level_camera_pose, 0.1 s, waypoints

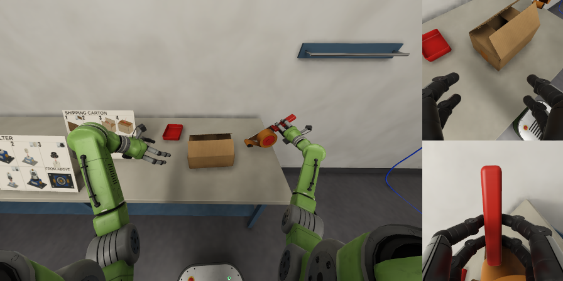R 397 498 644, -18 13 97, 61 80 1, 15, tips 18 -15 145, 18 16 146, -18 16 146, -18 -14 145. L -236 466 412, 43 77 48, 74 0 -67, 100, tips 18 59 147, 18 -58 147, -18 -58 146, -18 58 147. Base. Head -3 44. Camera 711, 0 70 72, 100 0 0
R599625411482513597561580501015t500500500i500500500m500500500r500500500 L441617353543577548574500433100t500500500i500500500m500500500r500500500 B500500500 E500500

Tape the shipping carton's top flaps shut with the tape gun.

R601623414487501599554584506000t500532481i500455469m500455468r500543469 L441617353543577548574501433100t500500499 E499501
